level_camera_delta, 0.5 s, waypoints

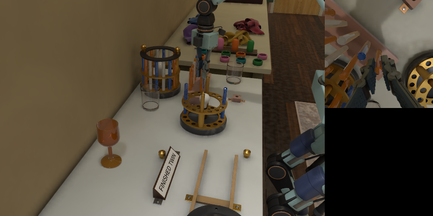R 169 545 1219, 0 100 0, 66 0 -75, 13. Base. Camera 669, 0 51 86, 100 0 0

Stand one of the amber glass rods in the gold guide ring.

R494449493500501500487 B500500500
